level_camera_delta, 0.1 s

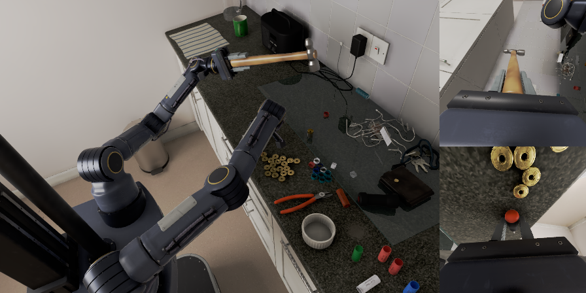R -8 825 797, -30 89 34, -75 0 -66, 28. L -1 556 924, 82 -28 -49, 24 96 -14, 32. Camera 844, -12 72 69, 99 17 0

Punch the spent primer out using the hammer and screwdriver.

R500502500500500500472 L500498500498500497468
